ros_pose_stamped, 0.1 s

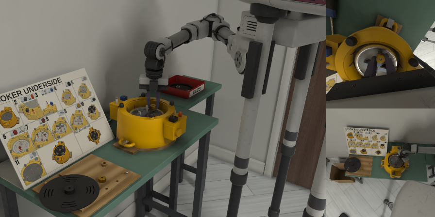R 533 208 886, 0 0 -100, -66 -75 0, 23. Base. Camera -462 1044 1447, 68 -61 -41, -65 -76 4
pose: {position: {x: 0.5331, y: 0.2076, z: 0.8855}, orientation: {x: -0.936, y: 0.351, z: 0.001, w: 0.001}}
gripper: {position: 0.0232}
base: {forward: 0.0000, left: 0.0000, turn_left: 0.000}

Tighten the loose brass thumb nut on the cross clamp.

pose: {position: {x: 0.5332, y: 0.2075, z: 0.8857}, orientation: {x: -0.891, y: 0.453, z: 0.004, w: -0.002}}
gripper: {position: 0.0382}
base: {forward: -0.0001, left: -0.0002, turn_left: 0.000}
